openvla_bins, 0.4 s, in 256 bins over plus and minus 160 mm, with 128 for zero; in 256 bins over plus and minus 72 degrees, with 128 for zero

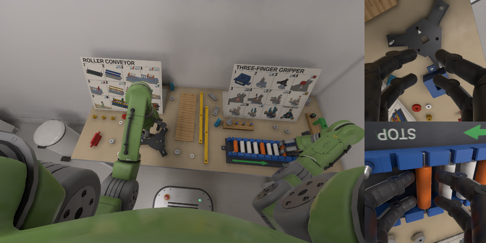R 517 143 792, -33 41 85, -94 -21 -26, 25, tips 18 -20 146, 18 21 147, -18 20 146, -18 -20 146. L -140 38 729, 0 48 88, -54 73 -41, 21, tips 18 19 147, 18 -18 147, -18 -18 147, -18 19 147. Base. Camera 816, 0 -47 -88

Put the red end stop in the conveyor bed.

102 107 106 127 128 124 52 128 127 128 128 128 128 128 128 128 128 128 128 94 98 155 128 145 160 47 128 128 128 128 128 128 128 128 128 128 128 128 128 128 128
